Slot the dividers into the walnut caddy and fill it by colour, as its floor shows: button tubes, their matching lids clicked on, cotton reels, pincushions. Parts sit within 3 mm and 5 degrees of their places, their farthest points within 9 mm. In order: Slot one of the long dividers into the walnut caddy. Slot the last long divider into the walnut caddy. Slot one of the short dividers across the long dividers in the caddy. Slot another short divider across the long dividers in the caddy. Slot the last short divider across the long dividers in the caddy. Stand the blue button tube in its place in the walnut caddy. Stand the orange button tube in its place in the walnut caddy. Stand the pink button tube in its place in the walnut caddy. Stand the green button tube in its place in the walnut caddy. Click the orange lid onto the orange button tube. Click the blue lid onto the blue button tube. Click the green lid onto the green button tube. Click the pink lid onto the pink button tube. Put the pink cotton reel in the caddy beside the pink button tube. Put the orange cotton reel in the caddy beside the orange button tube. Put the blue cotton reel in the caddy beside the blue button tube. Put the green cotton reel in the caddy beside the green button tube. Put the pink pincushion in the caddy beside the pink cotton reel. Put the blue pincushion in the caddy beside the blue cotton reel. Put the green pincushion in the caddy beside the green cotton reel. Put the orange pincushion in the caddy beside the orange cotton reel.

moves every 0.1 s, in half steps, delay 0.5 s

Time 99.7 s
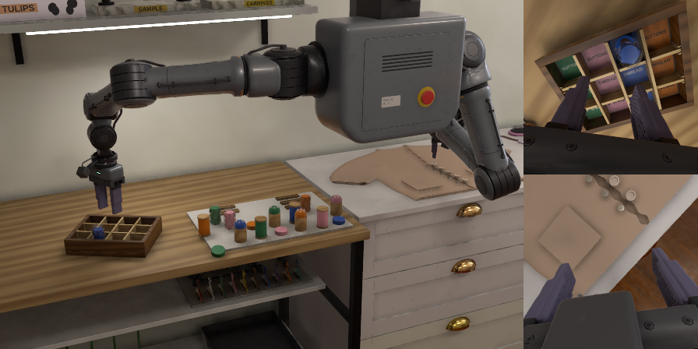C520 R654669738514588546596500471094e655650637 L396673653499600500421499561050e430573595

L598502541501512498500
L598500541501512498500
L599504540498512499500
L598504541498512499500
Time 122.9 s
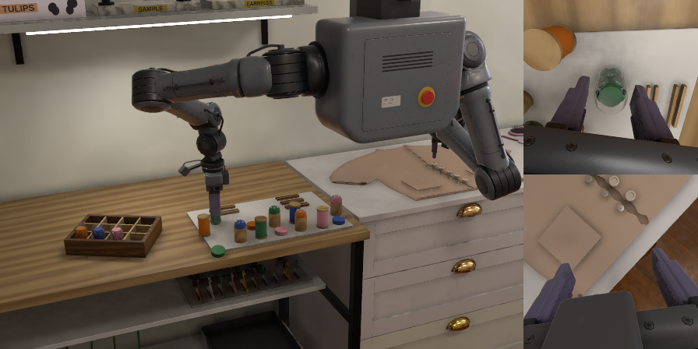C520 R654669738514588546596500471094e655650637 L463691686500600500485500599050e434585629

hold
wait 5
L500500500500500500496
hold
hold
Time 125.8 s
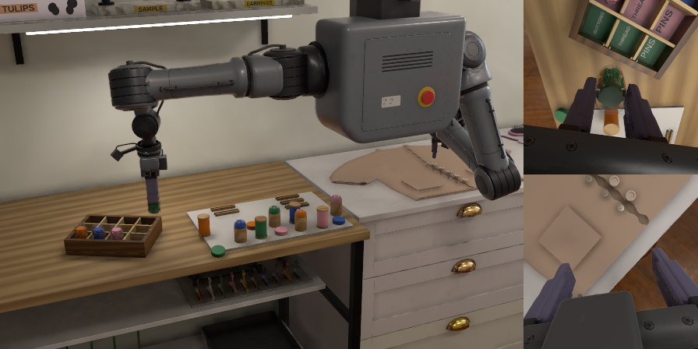C520 R654669738514588546596500471094e655650637 L421667654500600500485500599035e431573587

hold
hold
hold
hold
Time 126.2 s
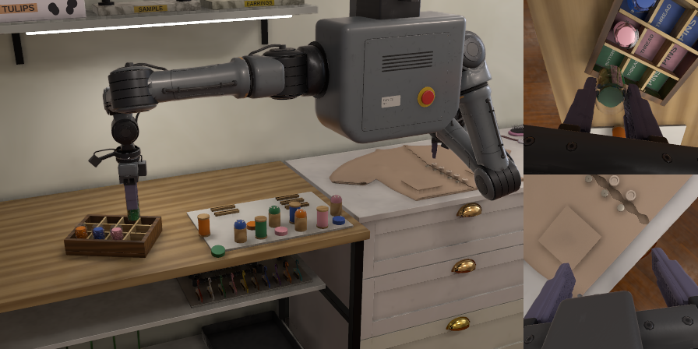C520 R654669738514588546596500471094e655650637 L410669646500600500485500599035e433573581

hold
L502514501
L502532501
L502552501
L500564500
L500560500
L501550498
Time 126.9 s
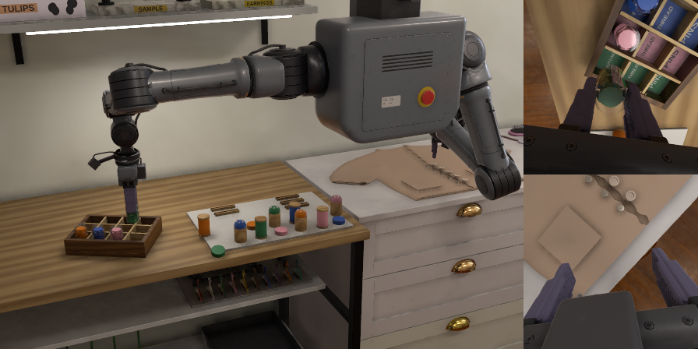C520 R654669738514588546596500471094e655650637 L410670645500600500485500599035e433573582

L500536500
L500524500500500500510
hold
L500502500
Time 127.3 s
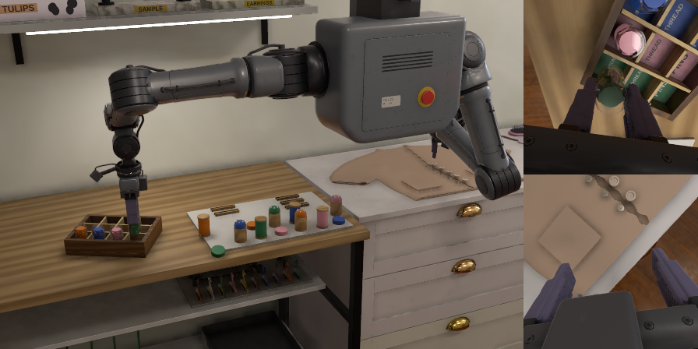C520 R654669738514588546596500470094e655650637 L410680646500600500485500599035e432575585

hold
hold
hold
hold
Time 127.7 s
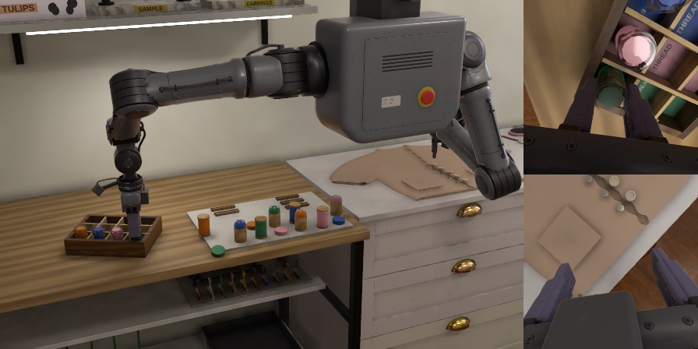C520 R654669738514588546596500471094e655650637 L410689645500600500485500599035e431577589

hold
hold
hold
L500486500
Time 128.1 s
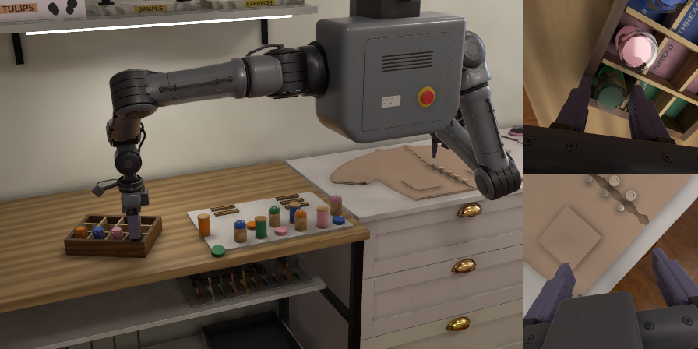C520 R654669738514588546596500471094e655650637 L410689645500600500485500599045e431577589

L500470500
L502446501
L508432503500500500507
L530442513500498500500
L556464524500496500500
L579486533500494500500
L591500537498492499500
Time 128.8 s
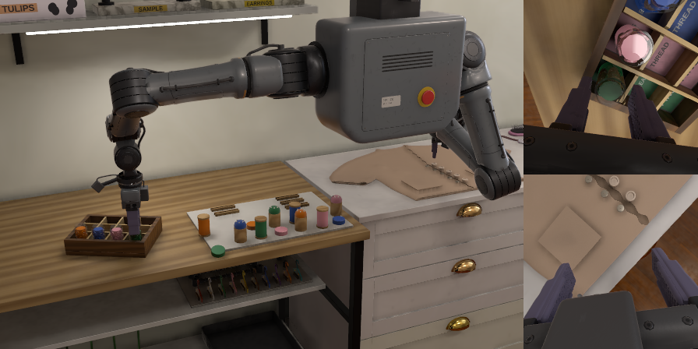C520 R654669738514588546596500471094e655650637 L411685645500600500485500599045e431576587

L598506541499492497500e488500538
L599506544501492498500e488498545
L595504542500490500500e490502554
L598506538500490500500e491504562
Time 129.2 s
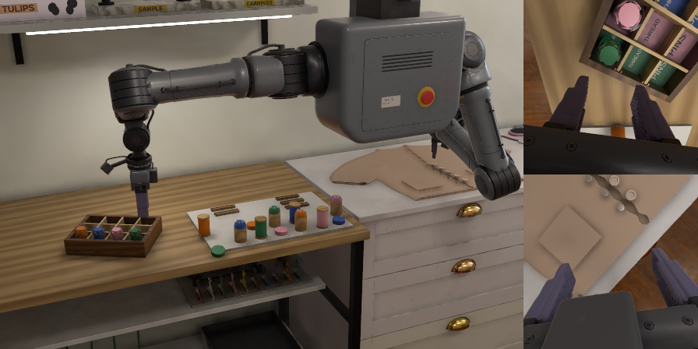C520 R654669738514588546596500470094e655650637 L419674649499600500483499599052e432574583

L598506541500490500500e493508570
L597506543500490500500e496512580
L596506540499490497500e503514587
L598506541501488498500e507510592
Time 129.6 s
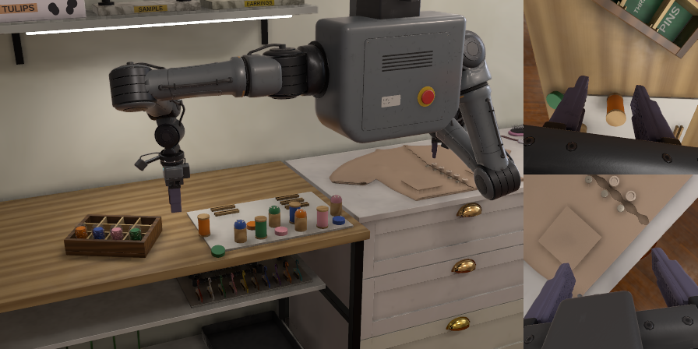C520 R654669738514588546596500470094e655649637 L441675658500600500477500597052e431574591

L596506540500490500500
L595506539500492500500
L587508536501492498500
L570512529501494498500
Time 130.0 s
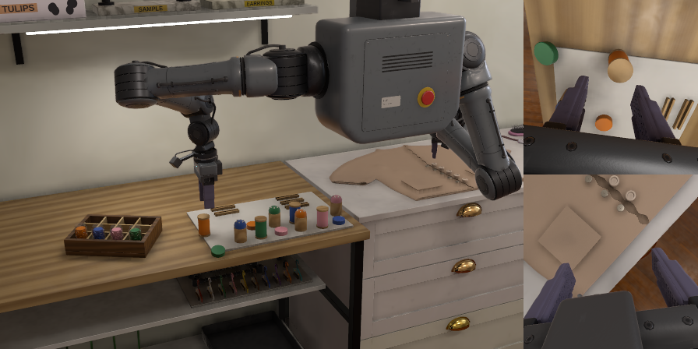C520 R654669738514588546596500470094e656650637 L462676666499600500469500595052e429576606

L541520518500496500500
L516524509
L504516501
hold
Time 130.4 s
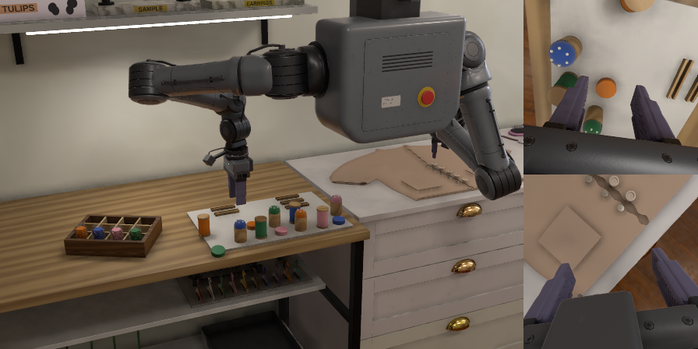C520 R654669738515588546596500470094e655650637 L484677675500600500463500593052e433579628

hold
hold
hold
L499512502
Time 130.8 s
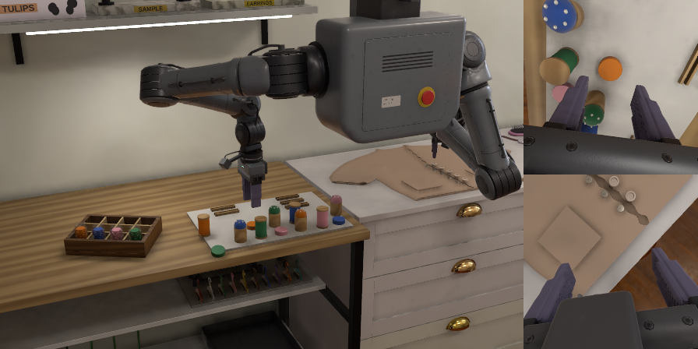C520 R654669738514588546596500471094e655650637 L492682678500600500460500592052e437584639

L499526502
L500544500
L500558500e507522507
L501560498e510528507
L500552500e509528504
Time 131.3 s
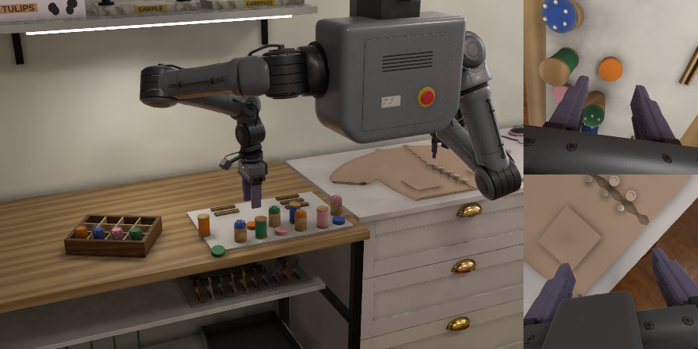C520 R654669738514588546596500471094e655650637 L492682678500600501460499592052e437584639

L500538500
L500524500
L499512502
hold
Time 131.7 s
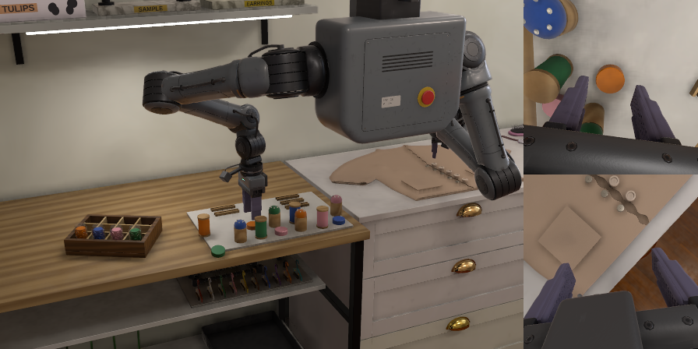C520 R654669738514588546596500470094e655650637 L492693678500600500460500592052e438588640

hold
L501500498500500500460
L501500498500500500460
L500500500500500500460
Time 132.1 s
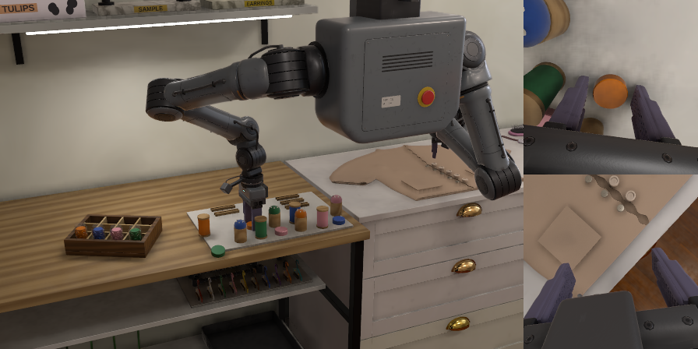C520 R654669738514588546596500471094e655650637 L492700678500600500460500592052e440593641

hold
L500498500500500500460
L500498500500500500490
L500500500500500500490
L500500500500500500490
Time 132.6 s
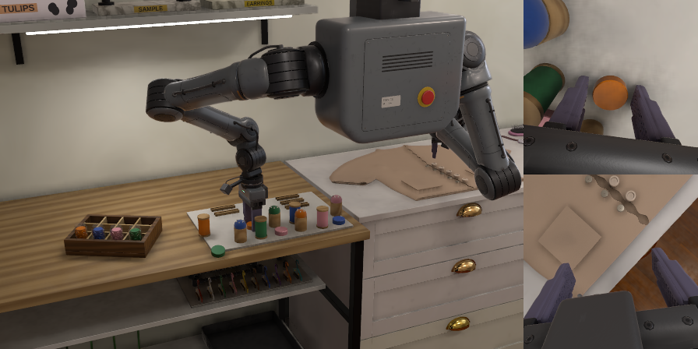C520 R654669738514588546596500471094e655650637 L492701678500600500460500592052e440593641

hold
hold
hold
hold
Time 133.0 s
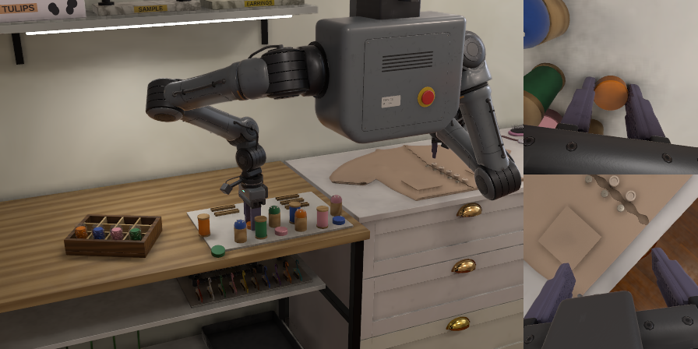C520 R654669738514588546596500471094e655650637 L492700678500600500460500592038e440593641

L500488500
L497472501
L488446499
L477426494
L458422488
L437430483498500499500e472448439
L417452479e471456422
L405472476e479474415
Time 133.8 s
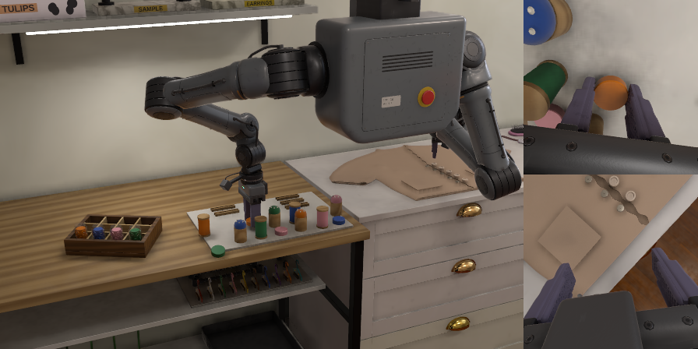C520 R654669738514588546596500471094e655650637 L491696678500600500460499592038e439592640

L399488474e485482417
L399496474e491482425
L398498475
L399498474
